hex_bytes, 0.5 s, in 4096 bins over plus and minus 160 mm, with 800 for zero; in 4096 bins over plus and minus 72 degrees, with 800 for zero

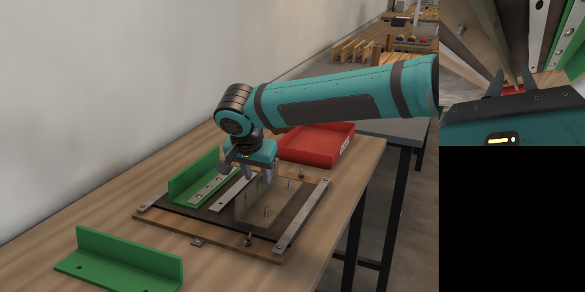R 93 483 955, 23 87 43, -89 0 46, 36. Camera 1402, 0 39 92, 100 -1 0

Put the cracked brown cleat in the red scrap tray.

81F805850800800800ABD
